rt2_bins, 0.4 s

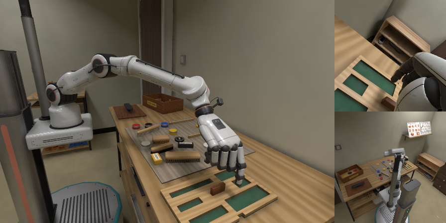R 586 -679 82, 2 -2 -100, 8 -100 2, 84, tips 21 -8 177, 21 133 178, 8 62 106, -14 57 94, -31 55 85. Base. Camera 203 -1056 440, 40 87 -29, 91 -41 1

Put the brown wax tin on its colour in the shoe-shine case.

0 184 168 127 130 111 141 142 128 139 129 128 117 128 128 128 128 128 128 128 128 128 128 128 128 128
